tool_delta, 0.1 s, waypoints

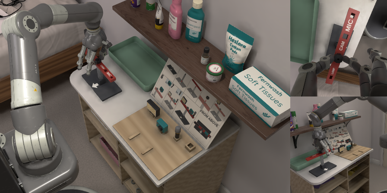R -237 1187 1263, 0 100 0, -65 0 -76, 24, tips 0 -26 175, 30 95 176, 0 21 177, -30 94 176. Camera 1371, 0 76 65, 100 0 0

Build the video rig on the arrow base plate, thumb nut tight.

R501500499500500495506t500496500i500501499m500504500r500501500
